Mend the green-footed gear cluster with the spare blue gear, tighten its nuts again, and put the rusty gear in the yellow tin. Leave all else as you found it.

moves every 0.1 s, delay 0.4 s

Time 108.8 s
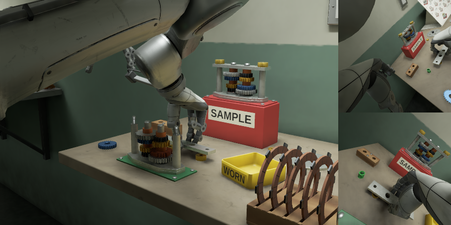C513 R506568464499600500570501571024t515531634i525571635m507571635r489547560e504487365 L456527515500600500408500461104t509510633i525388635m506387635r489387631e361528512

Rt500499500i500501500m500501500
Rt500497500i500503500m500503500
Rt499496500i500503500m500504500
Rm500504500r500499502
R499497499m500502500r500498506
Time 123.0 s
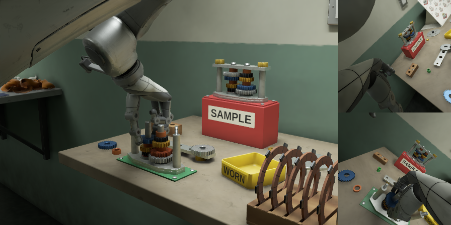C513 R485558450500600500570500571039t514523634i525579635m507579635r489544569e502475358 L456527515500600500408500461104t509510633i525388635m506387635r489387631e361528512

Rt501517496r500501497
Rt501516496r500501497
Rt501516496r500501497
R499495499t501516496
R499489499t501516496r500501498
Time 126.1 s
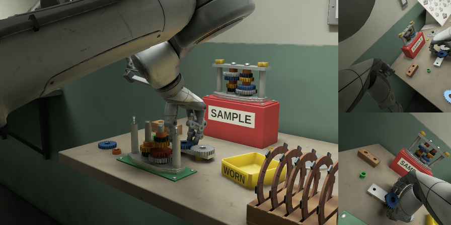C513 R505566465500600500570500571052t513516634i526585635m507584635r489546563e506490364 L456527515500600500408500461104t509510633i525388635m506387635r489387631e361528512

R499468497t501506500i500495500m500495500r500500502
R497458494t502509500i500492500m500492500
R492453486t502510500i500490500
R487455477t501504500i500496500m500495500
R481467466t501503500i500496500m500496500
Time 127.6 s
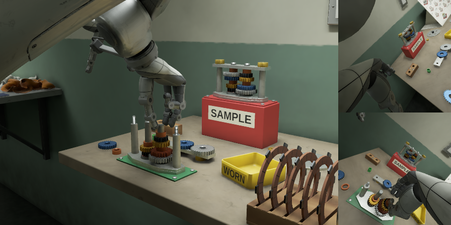C513 R492551443500600500570500571024t516532633i525572635m507572634r489543569e506472347 L456527515500600500408500461104t509510633i525388635m506387635r489387631e361528512

Rt499497500i500496500m500496500
Rt500497500i500495500m500495500
Ri500496500m500496500
Ri500495500m500496500
Ri500495500m500495500
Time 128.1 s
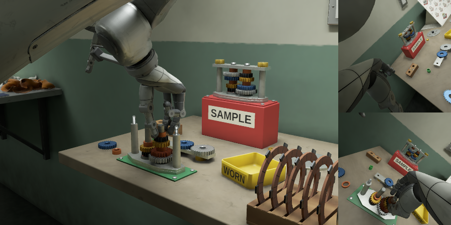C513 R492552443500600500570500571022t515531634i525569635m507569635r489543572e506472348 L456527515500600500408500461104t509510633i525388635m506387635r489387631e361528512

Ri500495500m500498500
Rt500502500i500499500
Rt501507499i499498499m500498499r500500498
Rt501511498i499496498m500496498r500500497
Rt501511498i499495498r500500497
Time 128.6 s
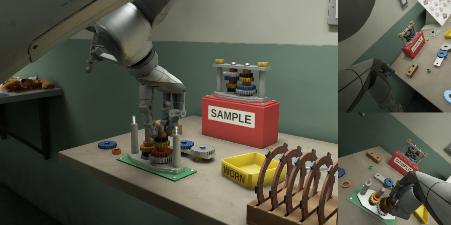C513 R492552443500600500570500571019t515528634i526563636m507564636r489543572e506472348 L456527515500600500408500461104t509510633i525388635m506387635r489387631e361528512

Rt501511498i499493498m500493498r500500497
Rt500510498r500500497
Rt500510497r500500497
Rt500510497m499494497r500501497
Rt500511497r500501497
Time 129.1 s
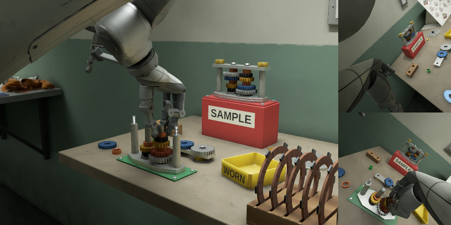C513 R492552443500600500570500571015t516532634i526563635m507564635r489543568e506472348 L456527515500600500408500461104t509510633i525388635m506387635r489387631e361528512

R499499498t500511497r500501497
R499494498t500511497r500501497
R499487498t500510498
R499479499t500510498r500501498
R501474497t500510497r500501499
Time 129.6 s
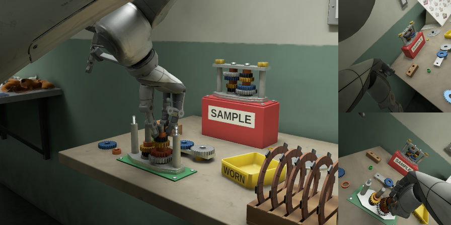C513 R492552443500600500570500571015t515532634i526563636m506563635r489545563e506472348 L456527515500600500408500461104t509510633i525388635m506387635r489387631e361528512

R508474490t500511497m500495498r500501499
R516480481t500511497i499495498
R525493471t500511497
R530506466t500511497
R527522469t500511497
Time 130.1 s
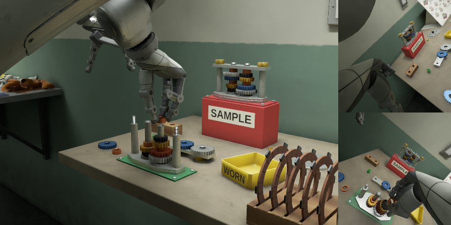C513 R494542441500600500570500571015t515531634i526562635m506562635r489546560e506468343 L456527515500600500408500461104t509510633i525388635m506387635r489387631e361528512

R521535476t500511497
R514543483t500511497e513520492
R509546489t500511497e510520501
R504541494t500511497
R501532497t500511497
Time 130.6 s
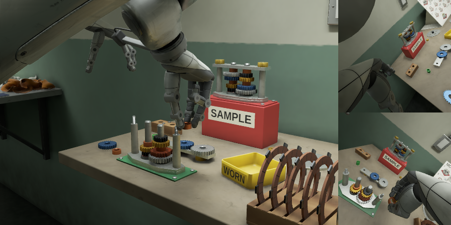C513 R507549426500600500570500571015t515532634i526563635m507563635r489546560e514473327 L456527515500600500408500461104t509510633i525388635m506387635r489387631e361529512

R500522498t500511497
R499513498t500508498i499496499m500496498
R499506498t500503500i500499500m500499500
Rt500499500i500501500m500501500
hold
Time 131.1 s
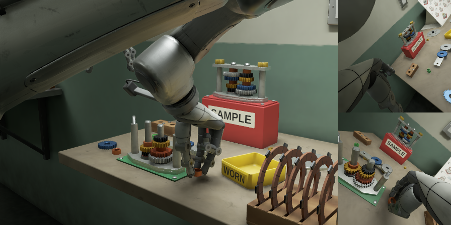C513 R510569423500600500570500571015t515532634i526563635m507563635r489546560e518482329 L456527515500600500408500461104t509510633i525388635m506387635r489387631e361529512

Rt500499500i500501500m500501500
Ri500501500m500501500
Rt500497500i500503500m500503500
Rt499495500i500508500m500508500r500499503
Rt499496500i500508500m500508500r500499506
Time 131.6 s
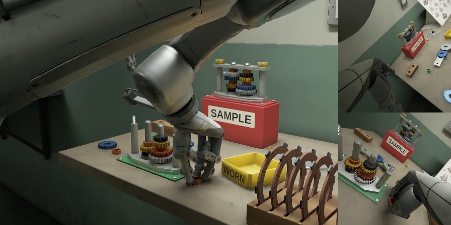C513 R510570423500600500570500571018t515530634i526564636m507564636r489546560e518483329 L456527515500600500408500461104t509510633i525388635m506387635r489387631e361529512

Rt500499500r500499506
R500498499t500501500r500499506
R500493499t500502500i500501500r500499505
R499485499t500501500i500502500m500502500r500499504
R498475500t500499500i500503500m500503500
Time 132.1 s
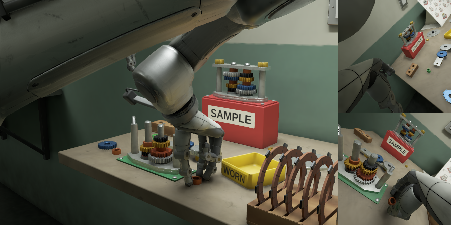C513 R510570423500600500570500571031t514525634i526572636m507573636r489545565e518483329 L456527515500600500408500461104t509510633i525388635m506387635r489387631e361528512

R497466501
R495458504
R492455507
R486457514e487479509
R480463520
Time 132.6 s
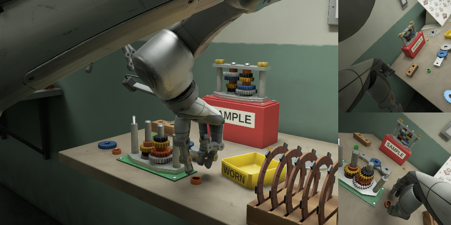C513 R510562423500600500570500571033t515526634i526575636m507575636r489544571e517480328 L456527515500600500408500461104t509510633i525388635m506387635r489387631e361528512

R473476527
R470490530
R474505527
R480517520
R489526510
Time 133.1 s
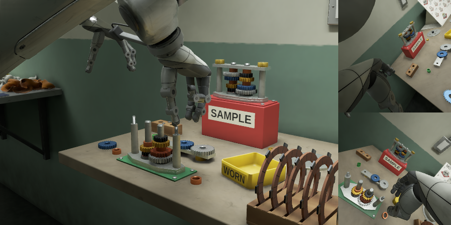C513 R501540433500600500570500571034t514526634i526576636m507576636r489544571e509468334 L456527515500600500408500461104t509510633i525388635m506387635r489387631e361528512

R496529502
R499524498
R500517498t500503500i500498500m500498500
R500508498t501506500i500494500m500494500
R499502499
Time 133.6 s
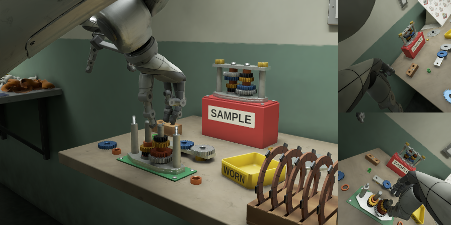C513 R492550443500600499570501571034t514526634i526576636m507576636r489544571e506472348 L456527515500600500408500461104t509510633i525388635m506387635r489387631e361528512

Rt500503499i500498499m500499499
R500500499t500507498i499499499m500499499r500500498
Rt501510497i499498499m500498498r500500497
Rt501511498m500497499r500500497
Rt501510498i500497500m500497499r500500497
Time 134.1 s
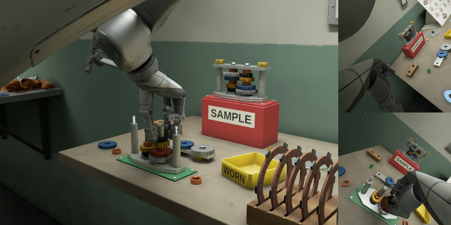C513 R492555443500600500570500571026t515529635i526571636m507571636r489544571e507474349 L456527515500600500408500461104t509510633i525388635m506387635r489387631e361528512

Rt500509498i500497499m500497499r500500497
Rt500509498i500495499m500495499r500500497
Rt500509498r500501497
Rt500510498r500501497
Rt501510497r500501497
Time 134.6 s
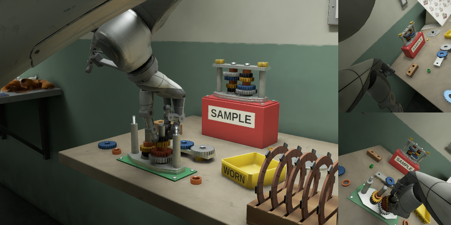C513 R492555443500600500570500571022t516532634i525570635m507571634r489544566e507474349 L456527515500600500408500461104t509510633i525388635m506387635r489387631e361528512

R500498499t501510497i499497499r500501497
R500492499t501510497
R499484499t501510497r500501499e497492497
R499473498t501510497e495487494
R502466499t501509498e496487492
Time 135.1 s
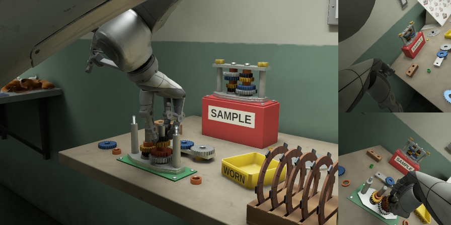C513 R492555443500600500570500571021t516532634i526569635m507570635r489545561e507474349 L456527515500600500408500461104t509510633i525388635m506387635r489387631e361528512

R511472500
R523483502
R537499503
R546512504
R547523504
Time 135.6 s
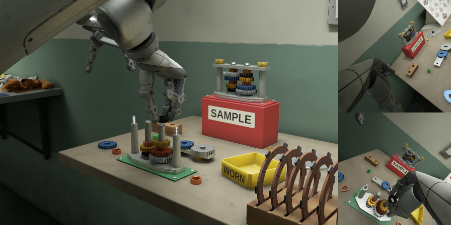C513 R494542443500600500570500571021t516532634i525570635m507570635r489546560e506468345 L456527515500600500408500461104t509510633i525388635m506387635r489387631e361528512

R542529503
R535536503
R529541502
R518539501
R508534500
